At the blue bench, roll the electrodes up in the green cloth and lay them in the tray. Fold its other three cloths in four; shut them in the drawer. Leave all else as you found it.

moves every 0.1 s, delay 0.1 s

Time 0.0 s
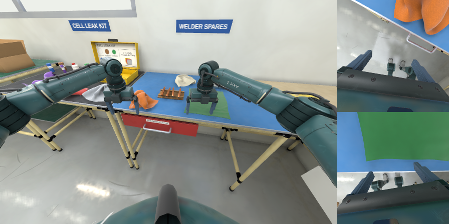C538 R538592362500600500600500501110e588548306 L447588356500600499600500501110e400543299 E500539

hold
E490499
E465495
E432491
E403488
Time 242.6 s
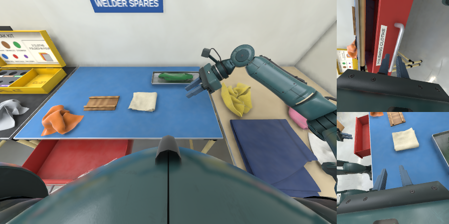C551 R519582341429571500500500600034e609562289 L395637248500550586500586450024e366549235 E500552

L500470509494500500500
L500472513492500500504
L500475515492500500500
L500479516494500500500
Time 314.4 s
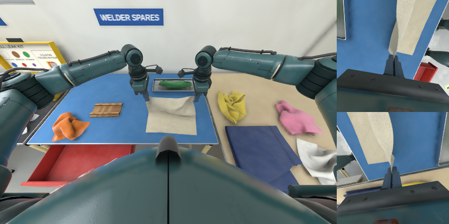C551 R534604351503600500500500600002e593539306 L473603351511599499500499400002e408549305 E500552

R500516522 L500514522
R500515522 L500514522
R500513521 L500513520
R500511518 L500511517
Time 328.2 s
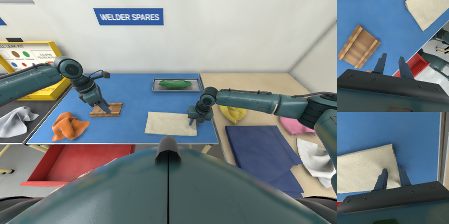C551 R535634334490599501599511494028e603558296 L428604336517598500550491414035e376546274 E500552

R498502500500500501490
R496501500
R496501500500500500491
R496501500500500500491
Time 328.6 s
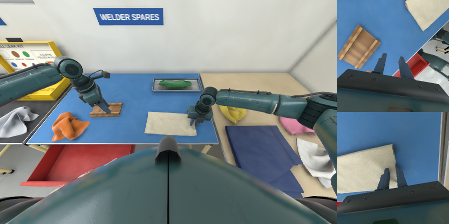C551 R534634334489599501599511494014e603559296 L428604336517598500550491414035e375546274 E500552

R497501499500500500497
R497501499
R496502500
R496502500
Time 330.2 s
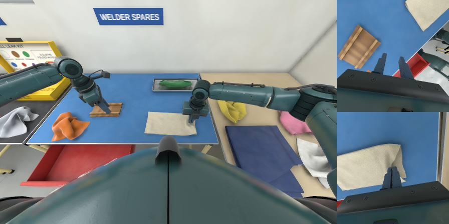C551 R529626334497600501600503494002e597556301 L428604336517598500550491414035e375546274 E500552

R498495500
hold
R500499500
hold
hold
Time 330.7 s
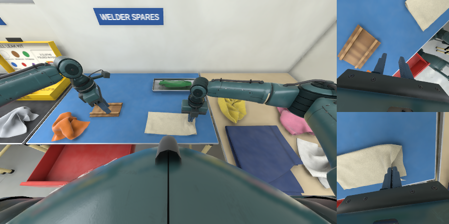C551 R528623334499600500600501493002e596553302 L428604336517598500550491414035e375546274 E500552

hold
R501503500
R502506500500500501500
R504509500500500502500
R505510500501500503500
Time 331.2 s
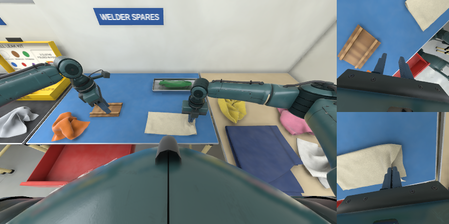C551 R529625334498600500600502494002e596554302 L428604336517598500550491414035e375546274 E500552

R506510500501500504500
R506509499500500504500
R506508499500500504500
R506507500501500503500
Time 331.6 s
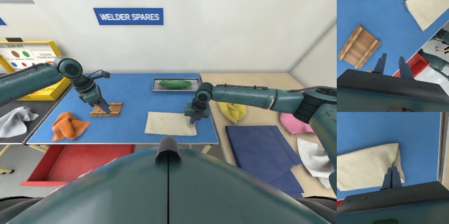C551 R531629333493600501600507494002e600556299 L428604336517598500550491414035e375546274 E500552

R505505500501500503500
R504503500500500502516
R504501500
R503500501500500500531
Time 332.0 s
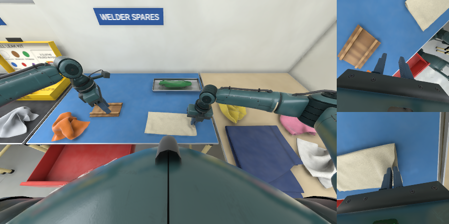C551 R533631333489599501599511494009e603557297 L428604336517598500550491414035e375546274 E500552

R504500500
R505500500
hold
R501501500
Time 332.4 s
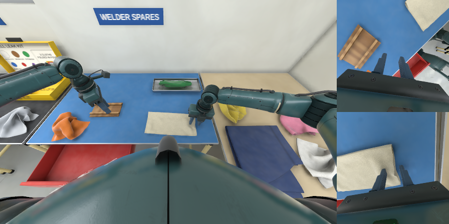C551 R535631334489599501599511494036e604557296 L428604336517598500550491414035e375546274 E500552

hold
hold
hold
R498502500500500499500
R496503500500500498500
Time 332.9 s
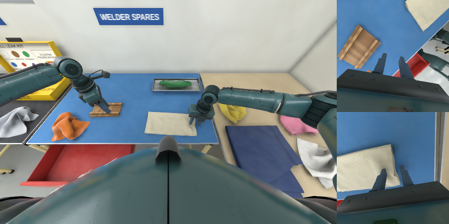C551 R535632334490599501599510494036e603557296 L428604336517598500550491414035e375546274 E500552

R496504501500500497500
R498505501499500497500
R499505500
R500505499
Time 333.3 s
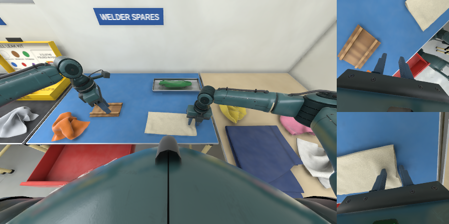C551 R534633334493600500600507493036e601558298 L428604336517598500550491414035e375546274 E500552

hold
R500502500
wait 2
R499502500500500500495
R498502500500500500490
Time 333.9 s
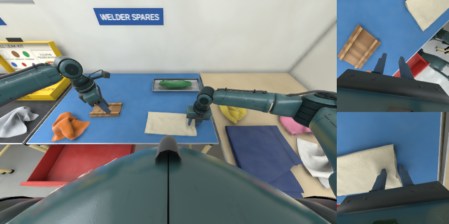C551 R534634334494600500600506493036e601558298 L428604336517598500550491414035e375546274 E500552

R495502500
R495502500500500501495
R495502500501500501492
R496502500500500501494
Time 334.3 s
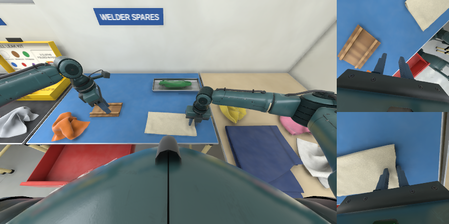C551 R533634334494600500600506493022e600559298 L428604336517598500550491414035e375546274 E500552

R496502500
hold
hold
R499501499
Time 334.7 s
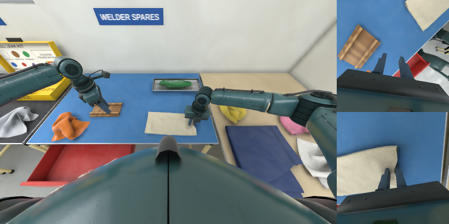C551 R532634334493600500600507493016e599559299 L428604336517598500550491414035e375546274 E500552

hold
R499502500500500500503
R500501500500500500503
R500502500500500500492
R499502500500500500491
R499502499500500500497
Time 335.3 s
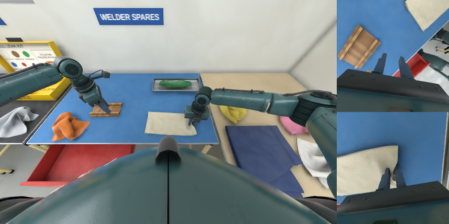C551 R531634334493600501600507493012e599559299 L428604336517598500550491414035e376546274 E500552

R499502499
R499502500500500499497
R498502500
hold
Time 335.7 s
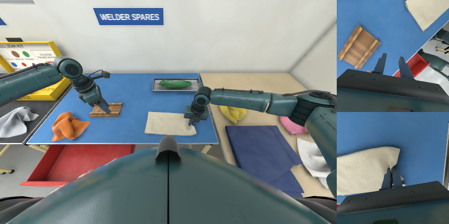C551 R531634334493600501600507493003e598559299 L428604336517598500550491414035e375546274 E500552

R498502500
hold
hold
R498501500
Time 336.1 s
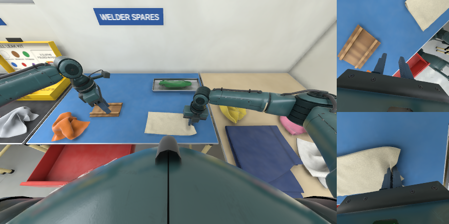C551 R530634334494600501600506493003e598559300 L428604336517598500550491414035e375546274 E500552

R498499500
R497496500
R496491500500500499500
R496487500500500498500
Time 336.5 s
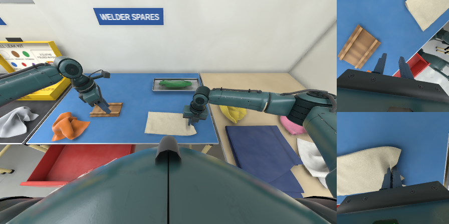C551 R530633334494600501600506493003e598559300 L428604335517598500550491414035e375546274 E500552

R496486500500500497500
R495486500e495490506
R495488500500500498500
R497490501500500498500
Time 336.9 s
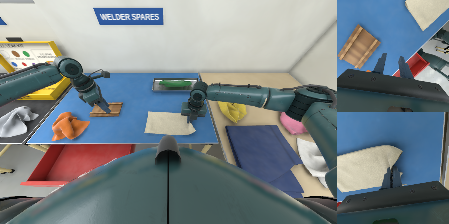C551 R528628334497600501600503493003e596556302 L428604336517598500550491414035e375546274 E500552

R498492500
R498494500499500499500
R498497500
hold
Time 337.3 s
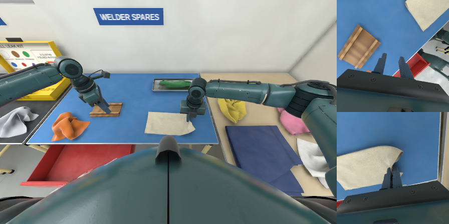C551 R527624334499600500600501493003e594554303 L428604336517598500550491414035e375546274 E500552

hold
hold
R498496500
R494492500
R489487501
